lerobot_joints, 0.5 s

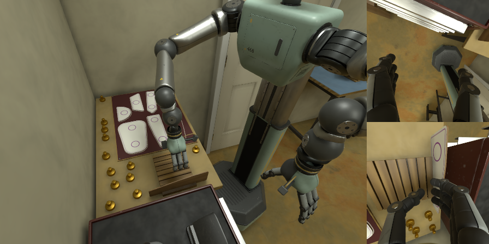R joints 70 18 -92 82 -62 -12 72, 538 25 964, 6 28 -96, 23 93 29, 12, tips 0 -16 145, 23 14 146, 0 14 146, -23 14 146. L joints 127 75 -135 128 -78 2 -131, 379 383 1115, -1 0 -100, 0 -100 0, 126, tips 0 76 145, 23 -74 147, 0 -74 147, -23 -74 147. Torso joints 922. Base. Camera 807 451 1676, -42 -61 -67, -83 55 2
{"right_j1.pos": 70.4, "right_j2.pos": 17.6, "right_j3.pos": -92.3, "right_j4.pos": 81.6, "right_j5.pos": -62.0, "right_j6.pos": -12.3, "right_j7.pos": 72.4, "right_grip.pos": 9, "right_thumb_x.pos": 0.0, "right_thumb_y.pos": -15.6, "right_thumb_z.pos": 144.9, "right_index_x.pos": 23.0, "right_index_y.pos": 13.9, "right_index_z.pos": 146.2, "right_middle_x.pos": 0.0, "right_middle_y.pos": 14.1, "right_middle_z.pos": 146.2, "right_ring_x.pos": -23.0, "right_ring_y.pos": 13.5, "right_ring_z.pos": 146.3, "left_j1.pos": 127.3, "left_j2.pos": 75.1, "left_j3.pos": -134.9, "left_j4.pos": 127.9, "left_j5.pos": -78.0, "left_j6.pos": 2.1, "left_j7.pos": -130.6, "left_grip.pos": 100, "left_thumb_x.pos": 0.0, "left_thumb_y.pos": 75.7, "left_thumb_z.pos": 144.9, "left_index_x.pos": 23.0, "left_index_y.pos": -74.1, "left_index_z.pos": 146.5, "left_middle_x.pos": 0.0, "left_middle_y.pos": -74.1, "left_middle_z.pos": 146.5, "left_ring_x.pos": -23.0, "left_ring_y.pos": -74.1, "left_ring_z.pos": 146.5, "t1.pos": 921.5, "forward.pos": 0.0, "left.pos": 0.0, "turn_left.pos": 0.0}

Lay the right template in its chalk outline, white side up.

{"right_j1.pos": 66.8, "right_j2.pos": 8.9, "right_j3.pos": -93.7, "right_j4.pos": 68.7, "right_j5.pos": -56.9, "right_j6.pos": -12.7, "right_j7.pos": 68.7, "right_grip.pos": 9, "right_thumb_x.pos": 0.0, "right_thumb_y.pos": -14.9, "right_thumb_z.pos": 144.4, "right_index_x.pos": 23.0, "right_index_y.pos": 14.2, "right_index_z.pos": 146.3, "right_middle_x.pos": 0.0, "right_middle_y.pos": 14.4, "right_middle_z.pos": 146.4, "right_ring_x.pos": -23.0, "right_ring_y.pos": 13.9, "right_ring_z.pos": 146.4, "left_j1.pos": 127.3, "left_j2.pos": 75.0, "left_j3.pos": -134.9, "left_j4.pos": 128.0, "left_j5.pos": -78.0, "left_j6.pos": 2.2, "left_j7.pos": -130.3, "left_grip.pos": 100, "left_thumb_x.pos": 0.0, "left_thumb_y.pos": 75.8, "left_thumb_z.pos": 144.9, "left_index_x.pos": 23.0, "left_index_y.pos": -74.1, "left_index_z.pos": 146.5, "left_middle_x.pos": 0.0, "left_middle_y.pos": -74.1, "left_middle_z.pos": 146.5, "left_ring_x.pos": -23.0, "left_ring_y.pos": -74.1, "left_ring_z.pos": 146.5, "t1.pos": 921.6, "forward.pos": 0.1, "left.pos": 0.0, "turn_left.pos": 0.0}
